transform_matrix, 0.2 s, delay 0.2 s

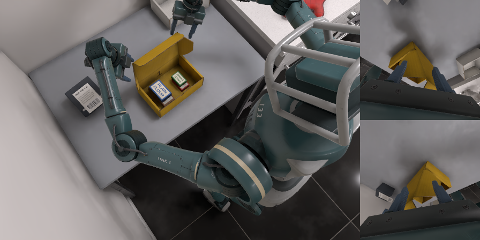R 566 -59 207, 1 34 -94, -67 -70 -26, 62. L 577 194 206, -1 -34 -94, 62 -74 26, 65. Base. Camera 61 410 1121, 25 -23 -94, -67 -74 1
right matrix: 0.744 -0.668 0.014 0.566 -0.632 -0.697 0.339 -0.059 -0.217 -0.261 -0.941 0.207; gripper: 0.062
left matrix: 0.785 0.620 -0.011 0.577 0.580 -0.741 -0.339 0.194 -0.218 0.259 -0.941 0.206; gripper: 0.065
base: 0.000 0.000 0.000

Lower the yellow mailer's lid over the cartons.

right matrix: 0.747 -0.665 0.030 0.552 -0.633 -0.696 0.341 -0.026 -0.206 -0.273 -0.940 0.204; gripper: 0.060
left matrix: 0.787 0.617 -0.002 0.561 0.580 -0.740 -0.342 0.160 -0.213 0.267 -0.940 0.203; gripper: 0.061
